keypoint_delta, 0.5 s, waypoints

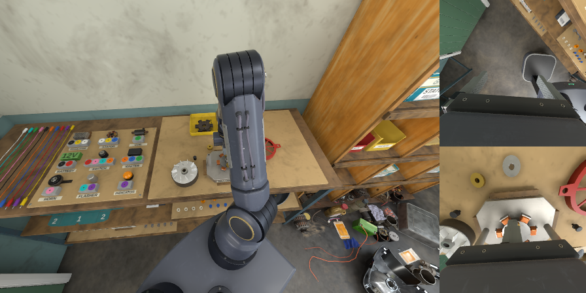R 29 647 471, 1 100 -6, 99 0 10, 0. L -563 413 -113, 0 100 0, 73 0 68, 110. Base. Head -43 52. Camera 739, 0 79 61, 100 0 0

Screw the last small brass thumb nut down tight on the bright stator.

R500506477503501522503500522 L500500500 B500500500
